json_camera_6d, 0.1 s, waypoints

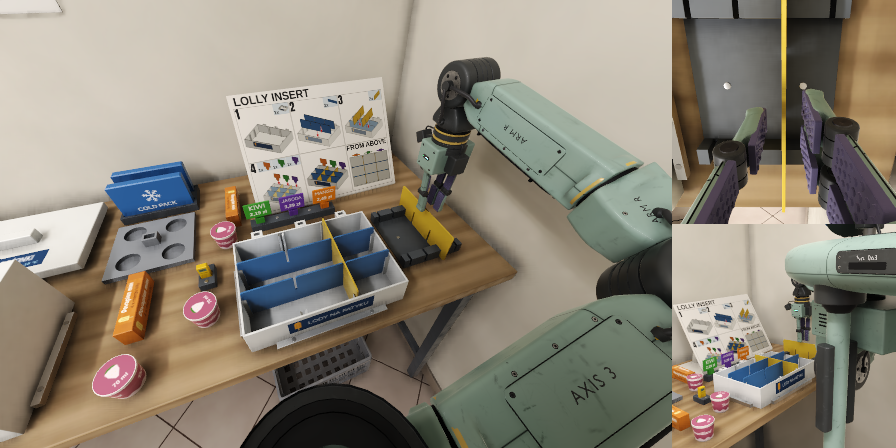R 211 -51 589, 0 72 70, 94 -24 25, 24. Base. Head -1 44. Camera 475, 0 -72 -70
{"arm": {"position": [0.211, -0.051, 0.589], "rotation": [-0.343, -0.655, 0.673, 0.939, -0.236, 0.249], "gripper": 0.024}, "base": [0.000, 0.000, 0.000], "head": [-0.016, 0.769]}

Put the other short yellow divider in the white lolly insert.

{"arm": {"position": [0.211, -0.039, 0.602], "rotation": [-0.354, -0.652, 0.671, 0.935, -0.243, 0.257], "gripper": 0.000}, "base": [0.000, 0.000, 0.000], "head": [-0.017, 0.766]}
